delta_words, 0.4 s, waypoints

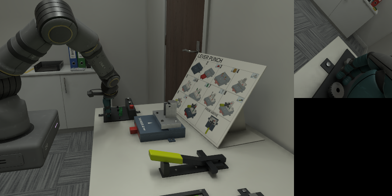R -178 364 909, 0 100 0, -20 0 98, 36, tips 12 15 104, 20 64 105, 5 63 105. Base. Camera 385, 0 31 95, 100 1 0

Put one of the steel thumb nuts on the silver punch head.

R down 1 tipaway 0 close 3t501503500i500497500m500498500 B500500500
